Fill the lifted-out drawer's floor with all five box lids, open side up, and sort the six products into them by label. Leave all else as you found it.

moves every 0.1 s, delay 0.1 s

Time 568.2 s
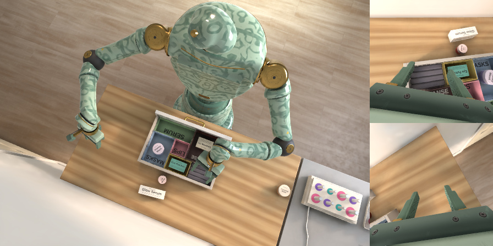C575 R391793305477594476424498565059e400756388 L521796262465582455422501562075e608774296

L545497472500489500500
L545497472499489500500
L546496471499489499500
L545496472500489500500
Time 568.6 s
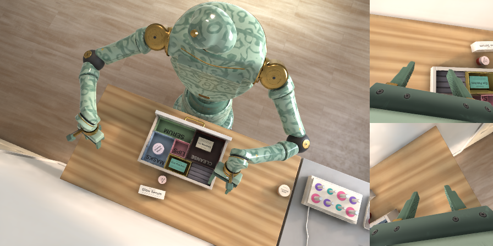C575 R391793305477594476424498565059e400756388 L540795250472582449412500548075e622769300

L544496472500490500500e521491509
L544496472500491500500
L543496473500491500500
L538497477500493500500
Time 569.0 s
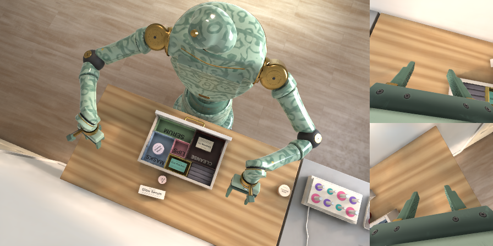C575 R391793305477594476424498565059e400756388 L560793238480582446406500534075e631764303

L530497482499495500500
L517498490499497500500
L506499497
hold
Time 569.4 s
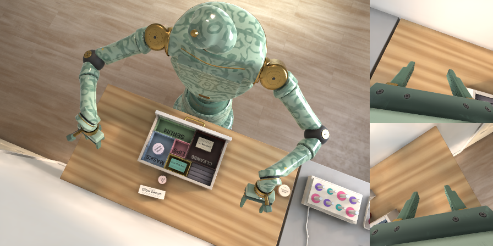C575 R391793305477594476424498565059e400756388 L573792230484581444404500527075e636761306

hold
B500500501
B500500510
B500500526
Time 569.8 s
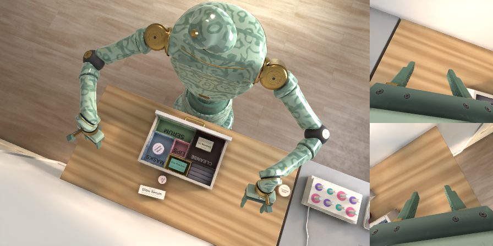C575 R391793305477594476424498565059e400756388 L573792230485581444404500526075e636761306

B501500543
B501500555
B501500562
B501500562
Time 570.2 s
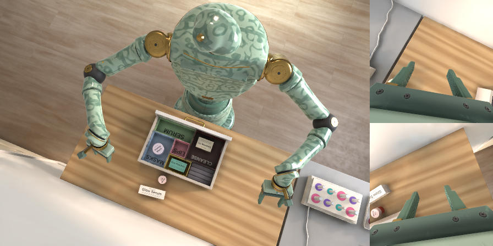C575 R406793285481594473415498553059e403756372 L597792236493581442401500513075e647761318

B501500556
B500501543
B500501525
hold
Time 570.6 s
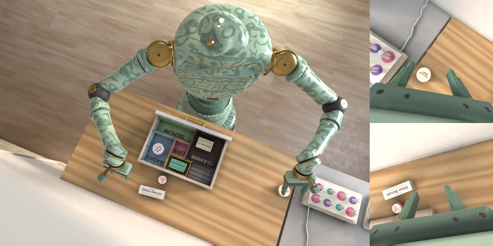C575 R425793266485594470408498540059e409756349 L621792247501581442400500498075e659761337

hold
hold
hold
hold
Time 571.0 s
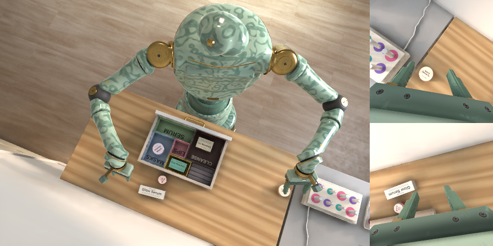C575 R426793265485594470408498539059e410756348 L622792247502581442400500497075e660761338

R512506500 L500511501
R525513499 L500525500
R537518498 L501538500
R544521497500499500500 L501544500501500500500
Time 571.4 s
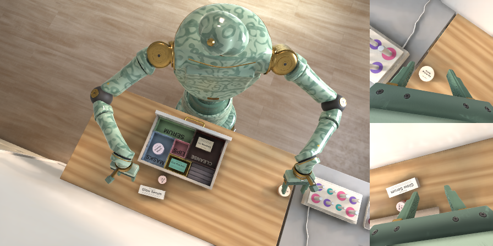C575 R431796265485594470408498539059e412758346 L622797247502581442400500497075e659763339

R546523497 L501539501
R547524498 L501531501
R547524498500499500500 L501517501
R545523498
